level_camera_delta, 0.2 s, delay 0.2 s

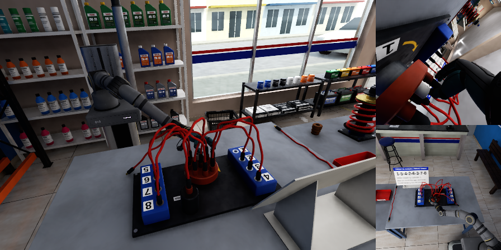R 51 427 558, 16 4 -99, 99 -5 16, 28, tips 11 18 104, 15 59 105, 3 60 106. Base. Camera 531, -2 48 88, 100 5 0

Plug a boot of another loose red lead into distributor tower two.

R494474534500500500501t501499500i502501500m500499500
